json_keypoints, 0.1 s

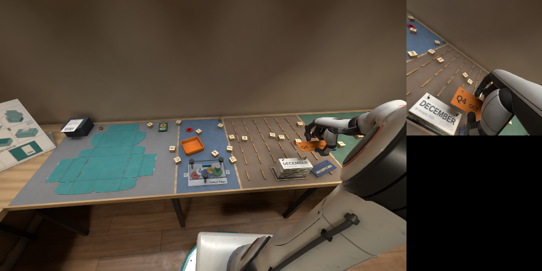R 507 -327 916, 0 0 -100, 100 8 0, 29, tips 22 32 158, 23 101 159, 9 64 89, -14 61 79, -31 59 73. Base. Camera 23 158 1433, 72 3 -69, 3 -100 0
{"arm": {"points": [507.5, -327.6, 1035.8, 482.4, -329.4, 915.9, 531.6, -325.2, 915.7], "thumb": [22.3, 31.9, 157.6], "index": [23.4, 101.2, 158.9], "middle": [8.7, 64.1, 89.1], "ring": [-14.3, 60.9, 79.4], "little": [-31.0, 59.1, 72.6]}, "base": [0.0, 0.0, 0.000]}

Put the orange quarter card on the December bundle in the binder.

{"arm": {"points": [502.9, -322.5, 1030.0, 485.3, -323.5, 910.1, 519.5, -320.6, 910.0], "thumb": [22.9, 38.8, 156.0], "index": [24.3, 94.5, 157.0], "middle": [8.8, 64.1, 89.1], "ring": [-14.7, 61.1, 79.1], "little": [-30.3, 59.0, 72.7]}, "base": [-0.1, -0.1, 0.000]}
